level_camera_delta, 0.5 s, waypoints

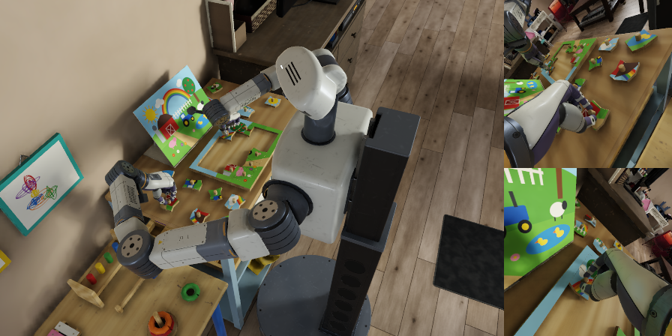R -151 1074 1177, 1 100 4, 28 -5 96, 3, tips 15 34 124, 16 58 125, 7 45 63, -10 43 56, -22 42 51. L -338 1083 850, 3 100 2, -82 4 -57, 3, tips 15 -32 124, 16 -57 126, 6 -43 74, -10 -40 67, -21 -39 60. Base. Camera 1108, -4 74 67, 100 5 0

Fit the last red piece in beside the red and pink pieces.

R498474512500484500505t500498500i500505500m500500504r500500504l500500503 L510470507500482500497t501487497i501511496m500500494r500499495l501499494 B500500500
